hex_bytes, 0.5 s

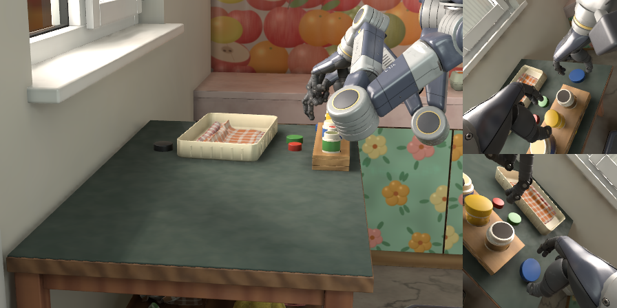R 262 451 2086, 0 100 0, -99 0 -12, 66, tips 15 6 124, 24 87 126, 6 87 126, -10 40 66, -21 39 59. L 251 382 1923, 0 100 0, 78 0 -63, 54, tips 15 -12 124, 24 -81 126, 6 -81 125, -10 -40 66, -22 -39 60. Base. Camera 1278, 0 26 97, 100 0 0

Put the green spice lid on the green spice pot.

80080581B8008008005078008008008008008008008008008008008008008008007255C783580580B8EE6DD800800800800800800800800800800800800800800800800800800
